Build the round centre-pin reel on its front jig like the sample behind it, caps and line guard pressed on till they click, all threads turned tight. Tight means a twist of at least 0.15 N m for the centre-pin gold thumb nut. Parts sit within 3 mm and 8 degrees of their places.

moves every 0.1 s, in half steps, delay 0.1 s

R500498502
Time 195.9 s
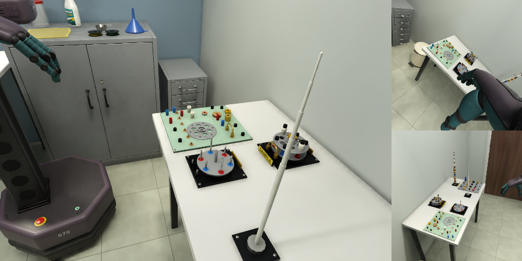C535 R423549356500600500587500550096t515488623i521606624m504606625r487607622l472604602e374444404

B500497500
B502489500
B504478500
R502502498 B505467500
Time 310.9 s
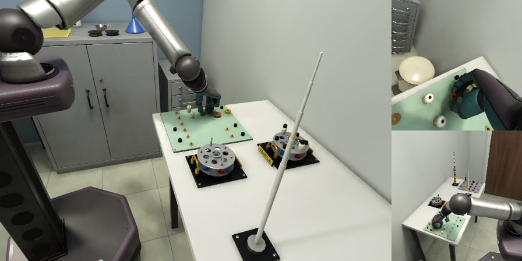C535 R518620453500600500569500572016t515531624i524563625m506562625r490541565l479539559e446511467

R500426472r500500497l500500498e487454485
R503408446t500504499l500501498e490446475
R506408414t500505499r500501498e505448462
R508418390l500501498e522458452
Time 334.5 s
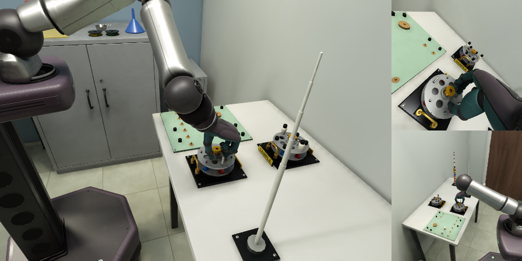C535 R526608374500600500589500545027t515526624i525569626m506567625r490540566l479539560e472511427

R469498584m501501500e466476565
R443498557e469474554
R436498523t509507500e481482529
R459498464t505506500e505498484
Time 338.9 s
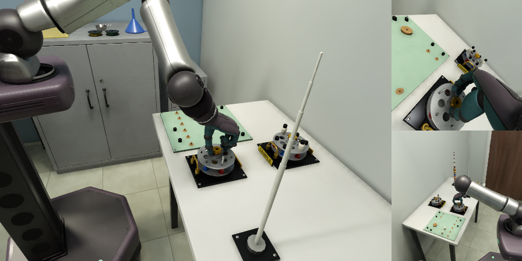C535 R525608384500600500590500545031t511521625i523567625m506567625r490540566l479539560e469509434

R488498429t501502500
R515500447
R528500478t499499500
R522502504m498489498
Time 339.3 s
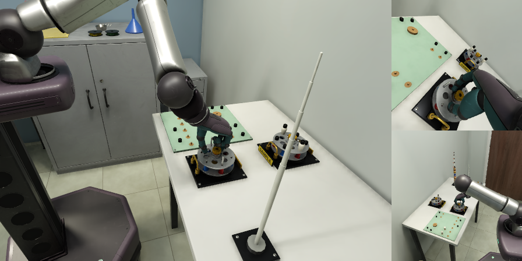C535 R521608379500600501589499545031t516527624i524569626m508576627r490540566l479539560e470509431

Rm499491498
Ri500497499
Ri500499500
Rm500498499
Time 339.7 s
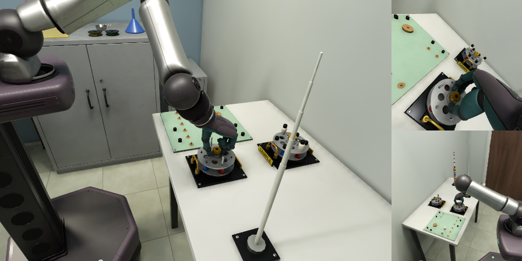C535 R524608379500600500590500545026t515526624i523568625m506566625r490540566l479539560e470509431

hold
Rm500499499
Rm501500500
R498496500
Rm501501500
Rm500501500
hold
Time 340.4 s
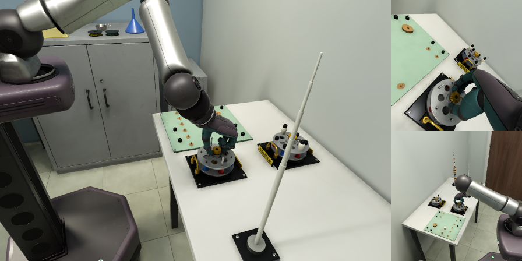C535 R524608380500600500590500545025t515526624i523567626m507566625r490540566l479539560e470509431

hold
Rt500505500i500495500m500496500
hold
Rt500505500i500494500m500499500
Rt500501500i500499500
Rt501512497i499494498m499494498r500500499l500500499
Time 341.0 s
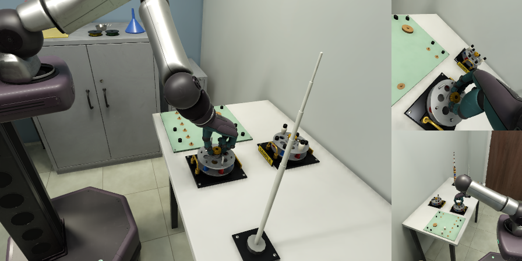C535 R524608380500600500590500545021t515528625i524563626m507565625r490540566l479539560e470509431

Rt502523492i498489496m499488496r500500497l500500497
Rl501500497
Rt502522492i499489496m500489496r500500497
R498498500500508500500r500500497l501501498
R498498500500524500500l501500498e492500521
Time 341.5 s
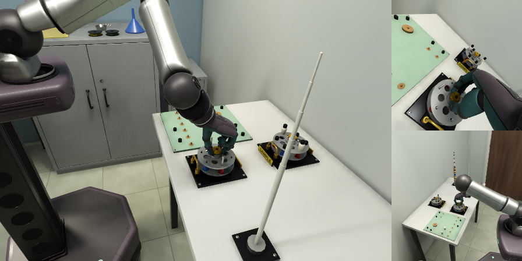C535 R524608380500600500590500545018t515530624i523562625m506564625r490540563l479539557e470509431

R498498500500538500500r500500497l500500498
R498498500500546500500r500500497l500500498
R498498500500550500500
R498498500500552500500r500501498l500501498
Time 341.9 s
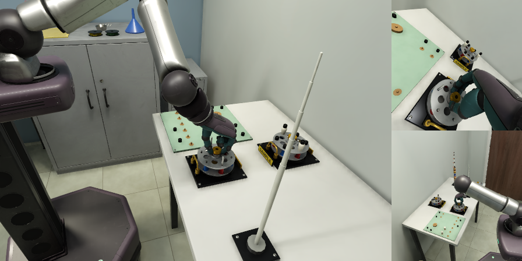C535 R524608380500600500594500533017t515530624i525561625m506564625r490540560l479540555e468509434

R498498500500552500500
R498498500498552500500
R498498498498552500500r500501499l500501498
R498498498500552500500e477496538
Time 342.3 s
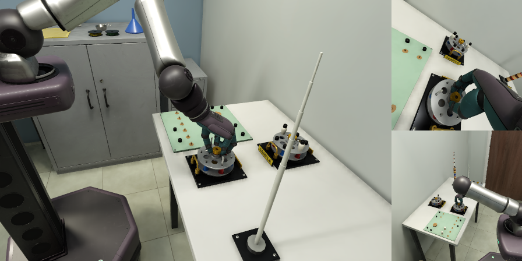C535 R524608380500600501600500503017t515531624i525561625m506564625r490541558l479541552e465507440

R498498498500552500500t503523492i497489496m499488495
R498498498500552500500t505525491i497488496m499486494r499501499
R498498498500552500500t506528489i497486495m499485493
R498500498500552500500t507530488m499484493r499501499
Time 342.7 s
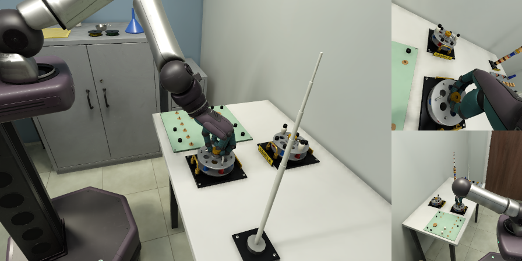C535 R524608380500600501597500475017t513531624i524561625m506564625r490541557l478542551e461506445

R496498496498548500500i497486495r500501499
R496498496498538500500
R496498496498528500500t509530488
R496498496500522500500
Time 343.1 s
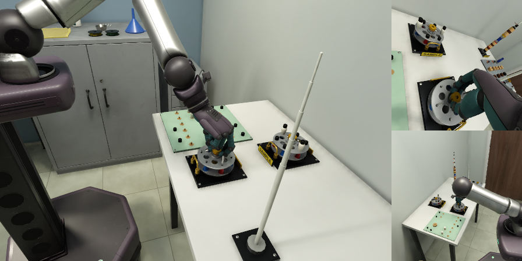C535 R525608380500600500588500452017t511531624i524560625m506565625r490543556l478542551e458503447

R498498498500496500500
Rt511530488m500483492
hold
Rt512530487
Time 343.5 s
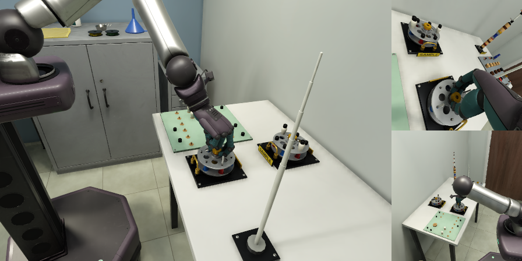C535 R525608380500600500586500449017t511531624i524560625m506565625r490543556l478542550e458502447

hold
R498500498500502500500t512533485i497484493m498482491
R496500496500510500500t512535484i496483493m498481491e498498500
R496500496500520500500m498480491e496490496
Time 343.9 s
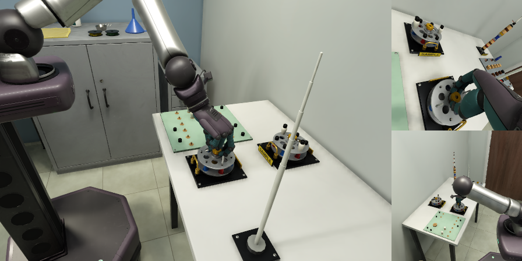C535 R524608380500600500587500450016t513531624i525560625m507565625r490543556l478542550e458502447

R496498496500528500500t512535483
R496498496500532500500e494488497
R498500498500494500500e502506502
hold
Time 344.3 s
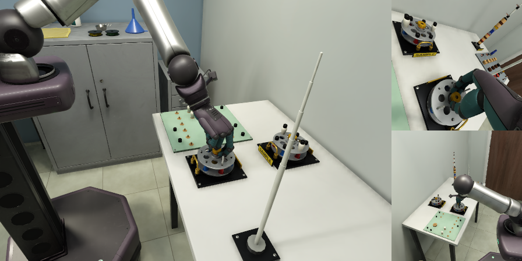C535 R525608380500600500581500441017t512531624i524561625m507565625r490543556l478542550e458500446

hold
hold
hold
Rt507521493i498490497m499489496
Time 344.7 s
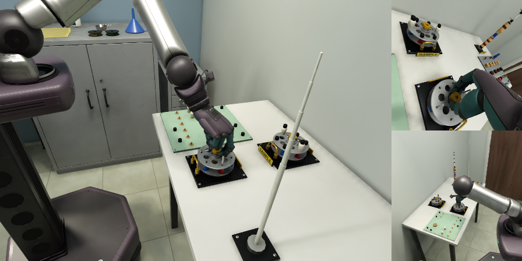C535 R525608380500600500585500447017t514531624i523561625m507564625r490543556l478542550e458501447

R498498500500500500500t500502500i500499500m500499500
Rt500498500i500502500m500502500
R498500500t500497500i500504500m500504500
Rt501494499i499507499m500507499r500499502l500499501
Rt502494500i500507500r500499504l500499503
